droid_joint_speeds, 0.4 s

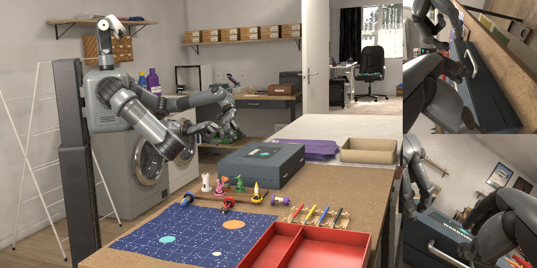R joints 41 30 -83 111 -38 -117 104, 501 -82 134, 67 -30 -68, 57 -38 73, 21, tips 17 28 123, 25 66 124, 6 66 124, -13 40 67. L joints 40 40 -31 94 96 -68 -101, 611 28 119, 49 -40 -78, 58 81 -6, 96, tips 17 13 122, 29 -106 123, 6 -107 125, -13 -40 67. Torso joints 637. Base. Camera 192 -1983 546, 12 97 -19, 99 -13 -5

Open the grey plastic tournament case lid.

[-0.10, -0.02, 0.07, -0.12, -0.07, 0.13, 0.01, 0.78, 0.000, 0.000, 0.000, 0.000, 0.000, 0.000, 0.000, 0.000, 0.000, 0.000, 0.000, 0.000, -0.02, -0.03, -0.03, -0.03, -0.03, 0.03, -0.04, 0.00, 0.000, 0.000, 0.000, 0.000, 0.000, 0.000, 0.000, 0.000, 0.000, 0.000, 0.000, 0.000, 0.001, 0.000, 0.000, 0.000]
